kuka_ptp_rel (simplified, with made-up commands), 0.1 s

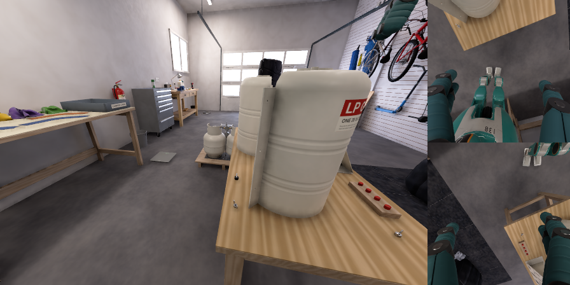R joints -11 143 3 87 -37 76 88, 387 -469 1140, 0 0 -100, 0 100 0, 126, tips 0 -75 146, 12 74 147, -12 74 147. L joints 114 24 -68 72 -75 101 -15, 434 -67 1139, 0 0 -100, 0 -100 0, 126, tips 0 75 145, 12 -74 147, -12 -74 147. Torso joints 487. Base. Head 34 23. Camera 185 53 1080, 76 52 -39, 56 -83 0

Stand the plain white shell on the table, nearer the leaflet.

SET_base({forward -0.1, left 16.5, turn_left -1.13})
